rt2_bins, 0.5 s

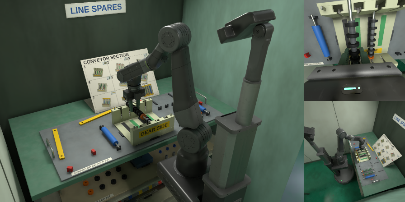R 462 103 153, 0 -1 -100, 8 -100 1, 31. Base. Camera -639 606 873, 76 -42 -49, -48 -88 1

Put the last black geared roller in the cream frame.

0 126 150 111 128 128 128 255 128 128 128
